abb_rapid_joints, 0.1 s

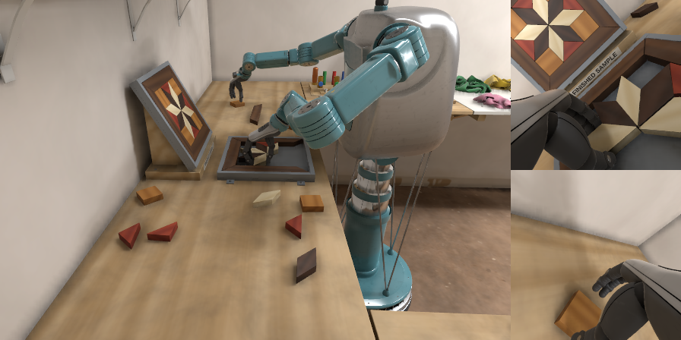R joints 57 53 -47 56 35 -61 59, 578 -591 42, 0 0 -100, 59 -81 0, 68, tips 15 6 124, 21 88 125, 4 88 125. L joints 67 39 -94 123 20 -84 92, 429 116 29, 0 -1 -100, -100 -1 0, 37, tips 15 -19 125, 21 -71 126, 4 -71 126. Torso joints 297. Base. Camera 390 1122 519, 5 -88 -47, -100 -5 0
T_ROB_R: MoveAbsJ [56.6,52.8,-46.8,56.2,34.5,-61.3,59.4], vmax, fine, tool0;
T_ROB_R: g_MoveTo 67.8;
T_ROB_R: Set_thumb [15.0,5.6,123.8];
T_ROB_R: Set_index [21.1,88.2,125.2];
T_ROB_R: Set_middle [4.3,88.5,124.9];
T_ROB_L: MoveAbsJ [67.1,38.5,-93.7,123.2,20.0,-83.8,91.6], vmax, fine, tool0;
T_ROB_L: g_MoveTo 37.0;
T_ROB_L: Set_thumb [14.8,-19.0,124.7];
T_ROB_L: Set_index [21.4,-70.7,125.6];
T_ROB_L: Set_middle [3.9,-71.3,125.6];
Set_torso [297.1];
Set_base [0.0,0.0,0.0];

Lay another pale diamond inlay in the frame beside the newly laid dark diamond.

T_ROB_R: MoveAbsJ [55.8,52.0,-46.9,55.0,34.0,-60.0,59.8], vmax, fine, tool0;
T_ROB_R: g_MoveTo 68.1;
T_ROB_R: Set_thumb [15.0,5.4,123.8];
T_ROB_R: Set_index [20.8,88.5,125.1];
T_ROB_R: Set_middle [4.3,88.7,125.0];
T_ROB_L: g_MoveTo 39.0;
T_ROB_L: Set_thumb [14.8,-17.5,124.7];
T_ROB_L: Set_index [21.4,-72.3,125.6];
T_ROB_L: Set_middle [3.9,-71.9,125.2];
Set_base [-0.2,-0.1,0.0];
